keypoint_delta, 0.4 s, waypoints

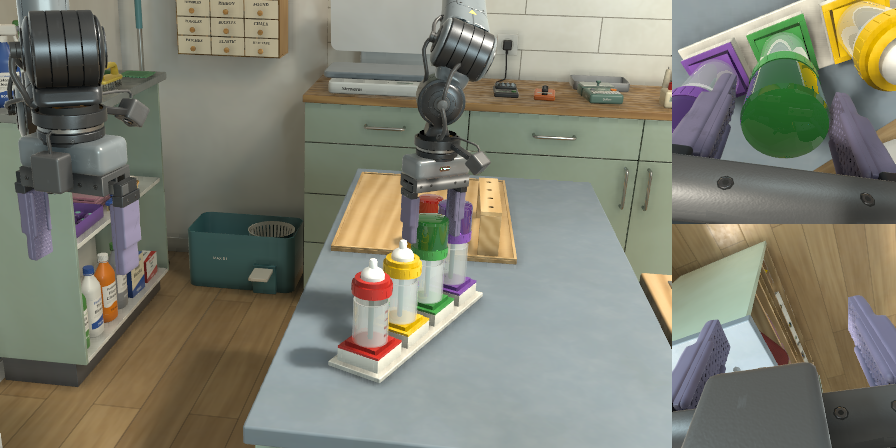R -256 324 780, 0 100 0, -95 0 32, 94. L 159 449 1198, 0 100 0, -90 0 -44, 70. Base. Camera 605, 1 35 94, 100 -2 0

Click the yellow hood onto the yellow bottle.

R500500500 L501451512 B500500500
